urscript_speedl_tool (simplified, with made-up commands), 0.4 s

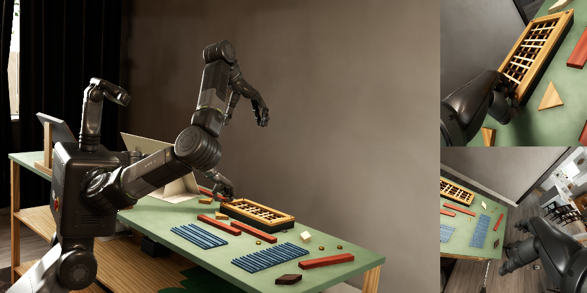R 87 210 1503, 0 100 0, 91 0 42, 96, tips 15 -12 123, 21 106 124, 4 106 125, -13 107 122, -28 104 102. L 66 664 2123, 2 100 1, -98 3 -22, 6, tips 18 -32 106, 18 -62 108, 6 -44 70, -10 -41 63, -22 -39 57. Base. Camera 1572, 1 19 98, 100 -7 0

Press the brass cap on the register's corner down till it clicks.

right: speedl(in_tool([0.000, 0.000, 0.000, 0.00, 0.00, 0.00]), a=5)
right: rq_move(0)
right: set_thumb([0.000, 0.000, 0.000])
right: set_index([0.000, 0.000, 0.000])
right: set_middle([0.000, 0.000, 0.000])
right: set_ring([0.000, 0.000, 0.000])
right: set_little([0.000, 0.000, 0.000])
left: speedl(in_tool([-0.002, -0.001, -0.035, 0.00, 0.00, 0.00]), a=5)
left: rq_move(231)
left: set_thumb([-0.002, 0.008, 0.001])
left: set_index([-0.001, -0.012, 0.000])
left: set_middle([0.000, 0.000, 0.002])
left: set_ring([0.000, 0.000, 0.004])
left: set_little([0.001, 0.000, 0.003])
set_base([0.000, 0.000, 0.000])
